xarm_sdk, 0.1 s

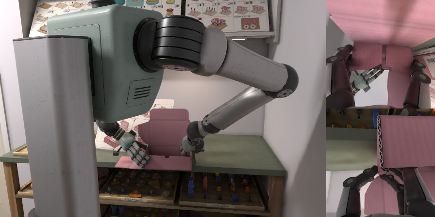R 529 29 59, 58 48 -66, -64 77 0, 18, tips 0 -12 142, 23 10 145, 0 23 147, -23 3 145. L 408 197 41, 44 -63 -64, 82 57 -1, 126, tips 0 82 142, 23 -68 148, 0 -71 147, -23 -72 146. Base. Camera -431 -592 508, 76 62 -21, 63 -78 -2
right.set_servo_cartesian([528.7, 28.8, 59.0, 179.8, 48.8, -140.6])
right.set_gripper_position(119)
right.move_thumb(0.0, -12.2, 141.8)
right.move_index(23.0, 10.4, 144.8)
right.move_middle(0.0, 23.1, 147.1)
right.move_ring(-23.0, 3.0, 145.1)
left.set_servo_cartesian([408.2, 196.7, 40.7, -179.5, 50.2, 125.3])
left.set_gripper_position(850)
left.move_thumb(0.0, 81.6, 141.8)
left.move_index(23.0, -68.2, 147.8)
left.move_middle(0.0, -70.7, 147.4)
left.move_ring(-23.0, -71.6, 145.9)
base.move(0.0, 0.0, 0.0)

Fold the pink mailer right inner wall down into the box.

right.set_servo_cartesian([526.1, 28.6, 51.0, 179.8, 47.5, -140.6])
right.set_gripper_position(17)
right.move_thumb(0.0, 9.0, 130.1)
right.move_index(23.0, 0.6, 140.9)
right.move_middle(0.0, 23.5, 147.2)
right.move_ring(-23.0, -12.8, 137.3)
left.set_servo_cartesian([409.0, 196.6, 40.6, -179.5, 50.2, 125.2])
left.set_gripper_position(804)
left.move_thumb(0.0, 78.1, 143.7)
left.move_index(23.0, -64.7, 148.6)
left.move_middle(0.0, -70.9, 147.9)
left.move_ring(-23.0, -71.0, 146.4)
